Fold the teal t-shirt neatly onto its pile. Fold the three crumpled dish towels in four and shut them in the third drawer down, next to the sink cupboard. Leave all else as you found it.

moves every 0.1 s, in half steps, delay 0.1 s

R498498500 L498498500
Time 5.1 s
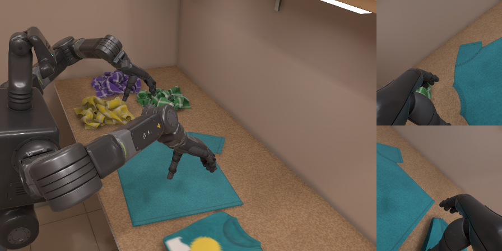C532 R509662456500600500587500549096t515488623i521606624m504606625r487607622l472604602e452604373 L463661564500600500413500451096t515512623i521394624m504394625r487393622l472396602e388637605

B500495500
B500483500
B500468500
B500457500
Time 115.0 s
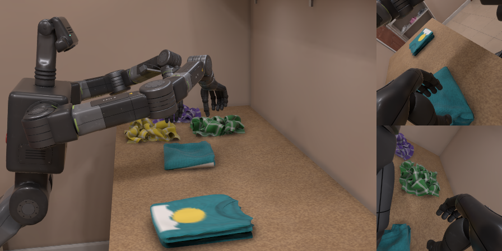C516 R516607678504600508543491590052t515513624i521580625m504580625r487581622l473583610e475573581 L476611676499600500493500600052t515487625i521420626m504419625r487420622l473417609e419589741

hold
hold
L499498498
hold
L499496496
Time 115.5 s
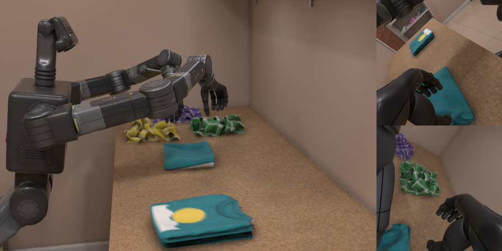C516 R516607678504600508543491590052t515513624i521580625m504580625r487581622l473583610e475573581 L477611676499600500493500600052t515487625i521420626m504419625r487420622l473417609e420589741

hold
R501496485500504500500 L501498491r500499500
R503490463500506500500 L506498481502500499500
R505486445500508500500 L511498472504500499500t500501500i500499500
R507484438500510500500 L512498470506500500500
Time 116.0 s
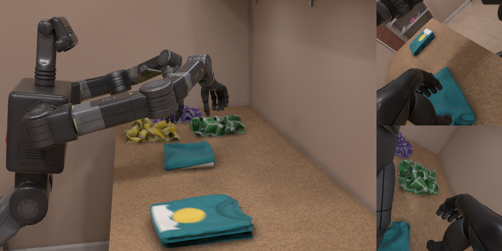C516 R517606675504600508546491589052t515513624i521580625m504580625r487581622l473583610e476573577 L477611674500600500493500600052t515487625i521420626m504419625r487419622l473417609e421589740

R505484437498510501500 L512500470m500499500r500499500l500499500
R504484435499510503500e500488447 L512502468504500501500
R502484431499512503500e496484442 L512502468506500500500t500501500i500499500r500499500
R502486425498512501500 L514502467
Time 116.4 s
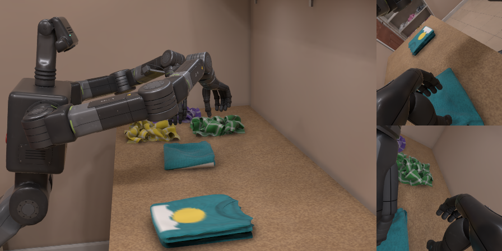C516 R518604663504600507551492585052t515513624i521580625m504580625r487581622l473583610e476571565 L480611668499600503493497600053t515487625i521419626m504419625r487419622l473416609e427588736

R500484419498512501500 L514502463504500499500t500501500i500499500m500499500r500499500l500499500
R501486415498514501500 L514506463506500500500
R499486411498514501500 L516504462506500500500t500501500i500499500m500499500r500498500l500499500
R497488410499514503500e480494428 L516506462506500500500m500499500
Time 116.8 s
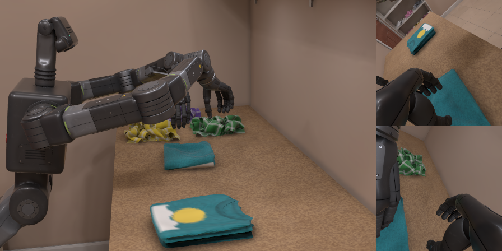C516 R519600644505600506561492579052t515513624i521580625m504580625r487581622l473583610e474569550 L484613660499600508493492599055t515488625i521418626m504418625r487418622l473415609e432586730

R496490408499516503500 L516510462506500500500t500502500i500498500m500498500l500499500
R497490403498518501500 L515510460506500500500m500499500e527488464
R495492404498516501500 L514510463508500499500m500499500r500499500l500499500
R492494403499516503500 L514510463508500499500
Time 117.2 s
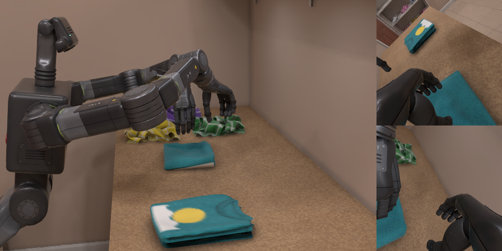C516 R519599624505600505570493571052t515513624i521580625m504580625r487581622l473583610e469568533 L488615652499599513493487599058t515490625i521416626m504416625r487416622l473414609e438585723

R489498406499516503500 L513512465506500500500t500501500i500499500m500499500r500499500l500499500
R488498409497518503500 L513512465506500500500m500499500
R485500412497518503500e460504442 L512514468t500502500m500499500r500499500l500499500
R484500414499518503500e456504444 L511514471504500499500m500499500
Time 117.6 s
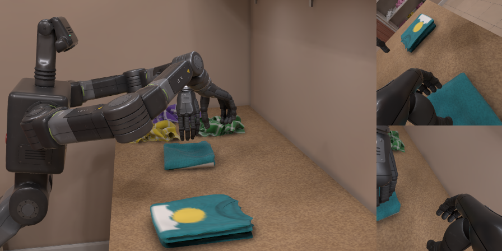C516 R517598603504600503579495562052t515513624i521580625m504580625r487581622l473583610e461571518 L491618644498598519493481598060t515491625i521415626m504416625r487415622l473413609e443584715

R481500418499516503500 L510514475504500501500
R479500425497514503500 L509514478504500499500
R478502429497514503500 L507520478502500499500
R479502435498514501500 L506520481502500499500
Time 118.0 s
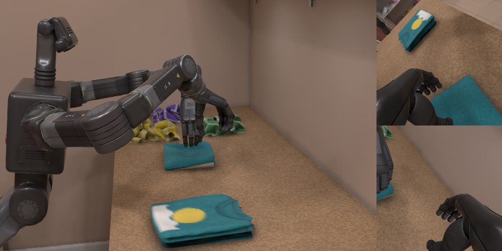C516 R513599584502600502586497551052t515513624i521580625m504580625r487581622l473583610e451573506 L494622638498598522493478597062t515492625i521415626m504415625r487414622l472412609e447584709

R480500439498512501500 L505520483502500499500
R479502442499512503500 L503520486502500499500
R478502446499510503500 L503520486
R479504448499510503500 L503518486502500499500
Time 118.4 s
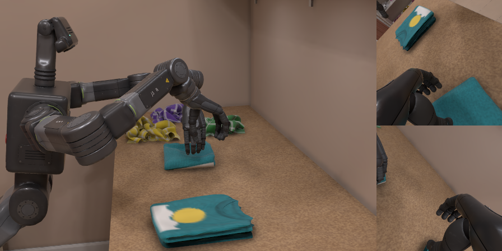C516 R509600570501600501590498543052t515513624i521580625m504580625r487581622l473583610e442576498 L496626634498597523493477597062t515492625i521415626m504415625r487414622l472412609e449586705

R484502461498508501500 L503514490
R491500482498504501500
L498500501
hold
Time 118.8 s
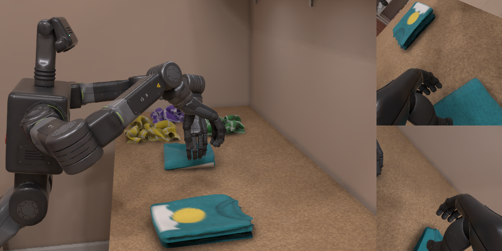C516 R506601561500600501593499538052t515513624i521580625m504580625r487581622l473583610e436579494 L497630632498597524493476597062t515492625i521415626m504415625r487414622l472412609e450588703

hold
hold
L496496501
R499496503 L496496506
hold
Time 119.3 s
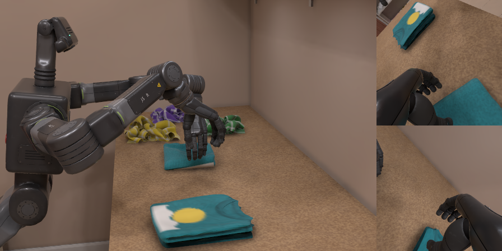C516 R506601562500600500593500538052t515513624i521580625m504580625r487581622l473583610e437578495 L496630632498597524493476597062t515492625i521415626m504415625r487414622l472412609e450588703

hold
hold
L499514503e500502500
L499530503
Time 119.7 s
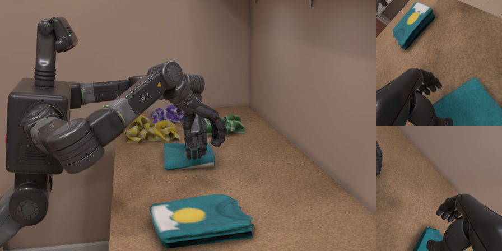C516 R506601562500600500593500538052t515513624i521580625m504580625r487581622l473583610e437578495 L496630632498597524493476597062t515492625i521415626m504415625r487414622l472412609e449588703

R497498503 L498538505
L498534505
L499526503
L498516501
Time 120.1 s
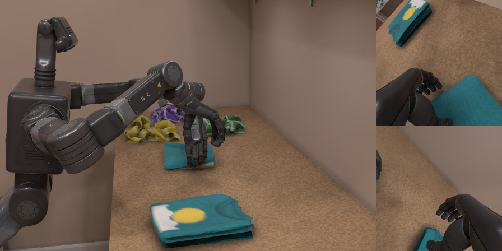C516 R506601562500600500593500538052t515513624i521580625m504580625r487581622l473583610e437578495 L496637633498597524493476597062t515492625i521415626m504415625r487414622l472412609e449591704

L498512501
L496512501t500498500i500502500m500502500r500502500l500503500
L497508503t501497500m500501500r500506500l500506500
L498502505503500501500t501491500i499505500m500503500l500506500
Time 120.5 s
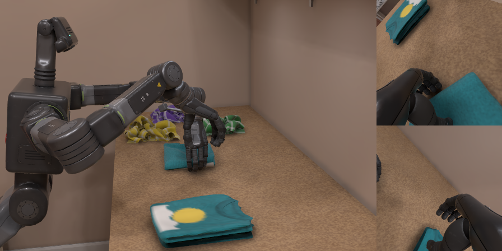C516 R506601562500600500593500538052t515513624i521580625m504580625r487581622l473583610e437578495 L496641633498597524493476597061t515492625i521416625m504415625r487415622l473413609e449593704

L498502505504500501500t501484499i499509500m500505500r500505500l500504500
L498504507t501484498i500510499m500505499r500503500l500503500
L498502507504500501500t501483497i500512499m500508499r500506500l500505500
L496502508t500491498m500508499r500508500l500507500
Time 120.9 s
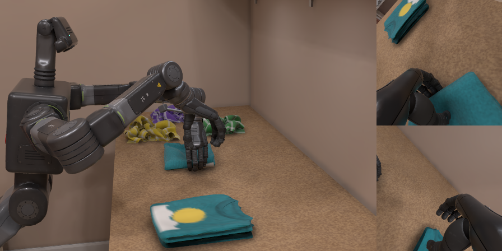C516 R506601562500600500593500538052t515513624i521580625m504580625r487581622l473583610e437578495 L496641633498597525493475596041t516478624i521423625m504420625r487421622l473420609e449593704

L498500505504500499500i500506499r500508500l500507500
L498498505t500499500i500503500m500505500r500507500l500507500
L497498503503500501500t500501501l500505500
L498498505503500501500t500499500i500502500m500503500r500503500l500504500
